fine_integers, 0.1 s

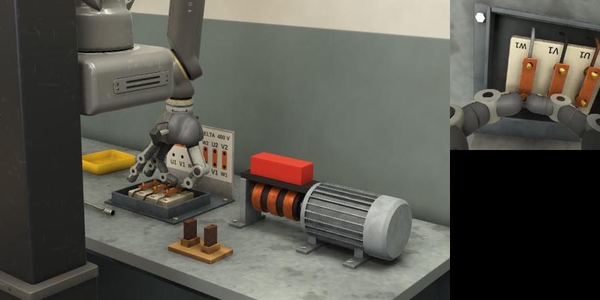R 482 216 54, 0 3 -100, -10 99 3, 3, tips 0 -15 158, 30 112 167, 0 11 160, -30 111 168. Base. Camera -714 -910 573, 74 62 -26, 64 -77 1
48188,21638,5371,1637,-31337,-479,253,0,-1475,15830,3034,11166,16726,0,1108,16022,-3034,11051,16829,0,0,0

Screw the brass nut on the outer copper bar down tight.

48176,21537,5348,-5538,-30959,-479,0,0,-956,15473,3034,10506,17123,0,268,15562,-3034,10467,17163,0,0,-3
